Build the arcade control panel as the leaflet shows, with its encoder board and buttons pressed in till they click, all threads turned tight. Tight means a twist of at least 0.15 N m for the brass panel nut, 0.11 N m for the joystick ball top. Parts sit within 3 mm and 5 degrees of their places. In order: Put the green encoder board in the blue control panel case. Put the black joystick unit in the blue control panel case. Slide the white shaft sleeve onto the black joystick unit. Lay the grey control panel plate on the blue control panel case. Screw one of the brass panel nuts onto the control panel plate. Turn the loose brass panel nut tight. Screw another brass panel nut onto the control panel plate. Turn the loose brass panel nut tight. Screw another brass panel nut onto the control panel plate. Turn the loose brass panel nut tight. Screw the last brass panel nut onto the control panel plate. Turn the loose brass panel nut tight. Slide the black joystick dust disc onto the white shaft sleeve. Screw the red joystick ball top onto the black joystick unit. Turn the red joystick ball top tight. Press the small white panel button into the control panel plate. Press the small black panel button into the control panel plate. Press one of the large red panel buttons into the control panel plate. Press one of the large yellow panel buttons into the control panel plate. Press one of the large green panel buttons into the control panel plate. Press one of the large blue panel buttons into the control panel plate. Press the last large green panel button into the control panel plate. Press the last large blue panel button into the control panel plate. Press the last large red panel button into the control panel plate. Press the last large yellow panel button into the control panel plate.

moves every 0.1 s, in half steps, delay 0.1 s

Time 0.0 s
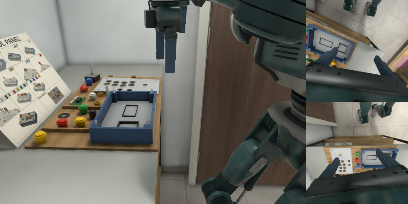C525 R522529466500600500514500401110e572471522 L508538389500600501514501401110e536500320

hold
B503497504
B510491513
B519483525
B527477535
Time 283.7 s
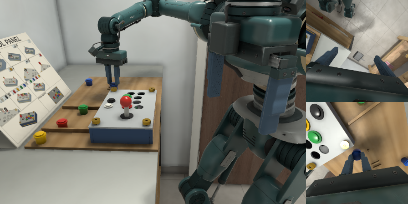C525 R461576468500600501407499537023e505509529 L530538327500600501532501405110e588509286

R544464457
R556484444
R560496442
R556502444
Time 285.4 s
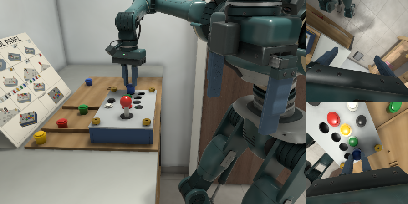C525 R479577451500600501407500537023e498507522 L530538327500600501532501405110e588509286

R500518500
hold
hold
hold
R500508500
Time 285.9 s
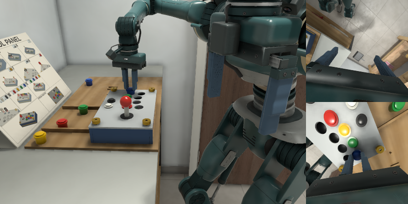C525 R479579451500600501407500537023e498508521 L530538327500600501532501405110e588509286

R500518500
R500524500
R500524500
R500524500
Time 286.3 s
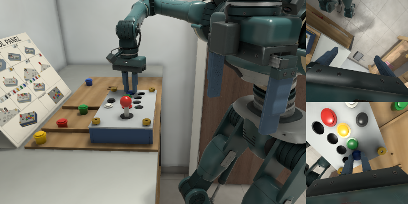C525 R479582451500600501407500537023e497509521 L530538327499600501532501405110e588509286

R500532500
R500534500
R500532500499500497500
R500524500
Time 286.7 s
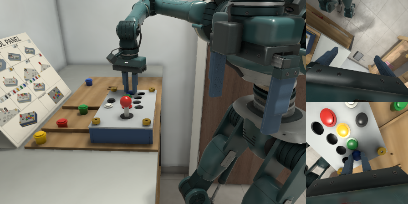C525 R479582451499600501407499537023e497509521 L531538327499600501532501405110e588509286

R502514501
R502504501
R502494501
hold
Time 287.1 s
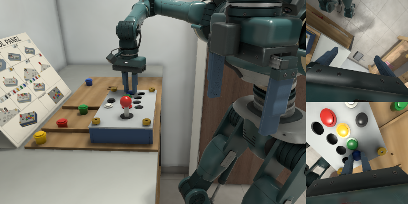C525 R479582451499600500407499537023e498509521 L530538327500600501532501405110e588509286

hold
R500492500
hold
R502492501501500498510
R502492501500500500507
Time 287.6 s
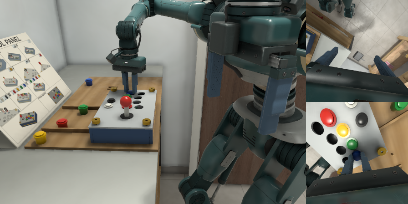C525 R479582451500600500407500537025e498509521 L530538327500600501532501405110e588509286

hold
hold
hold
hold
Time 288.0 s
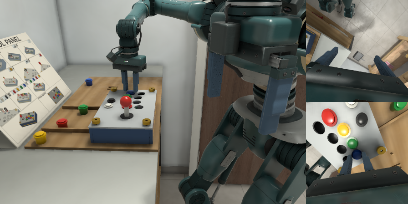C525 R479581451500600500407500537030e498509522 L530538327500600501532501405110e588509286

hold
R500498500
R496494498501500498503
R477482494500504500500
R453472487500508500500e487482481
R426478479500512500500e475484464
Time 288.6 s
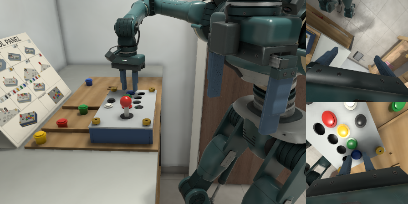C525 R476579450500600500408500539033e496507519 L530538327500600501532501405110e588509286

R408492475500516500500e467490452
R400510474500518500500e465496447
R398520473500518500500
R402528473500518500500
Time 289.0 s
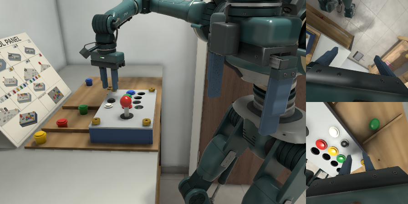C525 R456578445500600501413500550033e489506508 L530538327500600501532501405110e588509286

R408532475499516502500
R427530482499514502500
R451522486499508502500
R477512494501504503500
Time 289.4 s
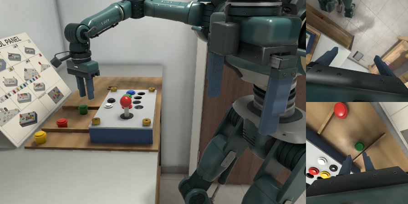C525 R439584440501600501419500559033e483511496 L530538327500600501532501405110e588509286

R492504498
hold
hold
R500512500
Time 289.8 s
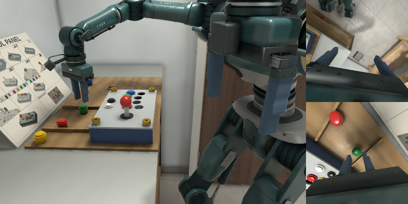C525 R437585440500600501420499560033e483511495 L530538327500600501532501405110e588509286

R500524500
R502530501
R500528500498500499500
R500518500
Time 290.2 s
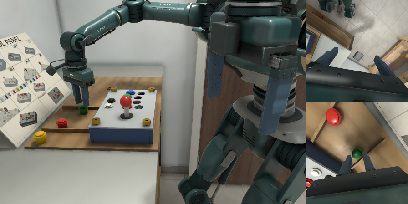C525 R437591440500600501420499560033e482513495 L530538327500600501532501405110e588509286

hold
hold
R500500500500500500467
R500500500
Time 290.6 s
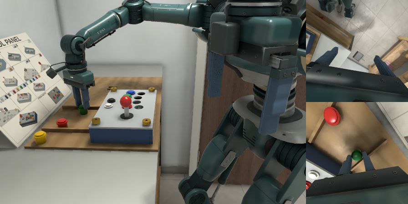C525 R437592440500600501420500560031e482514495 L530538327500600501532501405110e588509286

hold
hold
hold
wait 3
R500484500
